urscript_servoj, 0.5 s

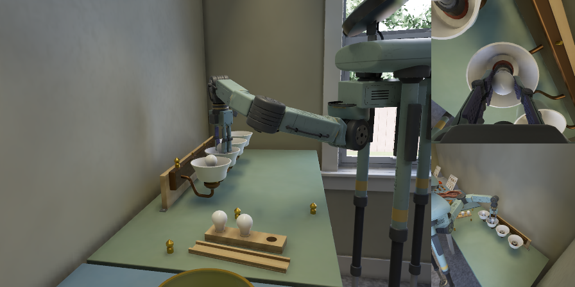R joints -34 105 74 105 71 101 64, 656 -165 163, 0 0 -100, 66 -75 0, 39. Torso joints 611. Base. Camera 678 1121 454, 0 -98 -21, -100 1 -5
servoj([-0.5943, 1.8254, 1.2944, 1.8308, 1.2461, 1.7619, 1.1138])
rq_move(172)
set_torso([0.611])
set_base([0.000, 0.000, 0.0000])

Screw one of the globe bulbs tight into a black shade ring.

servoj([-0.5947, 1.8259, 1.2949, 1.8314, 1.2452, 1.7619, 2.2639])
rq_move(175)
